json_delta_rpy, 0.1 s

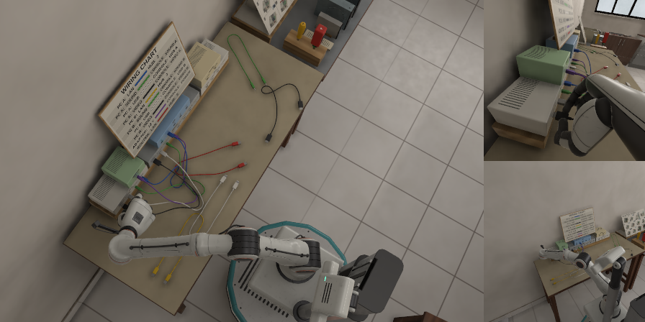R 731 194 62, 45 -7 -89, -7 -100 4, 5, tips 24 48 154, 26 83 157, 9 64 89, -14 61 79, -31 60 72. Base. Camera 204 416 1973, 13 -31 -94, -85 -52 6

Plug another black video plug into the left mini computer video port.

{"arm": {"grip": 0.00, "thumb": {"thumb_x": 0.0, "thumb_y": 1.2, "thumb_z": -0.9}, "index": {"index_x": 0.2, "index_y": -1.5, "index_z": -0.9}}}
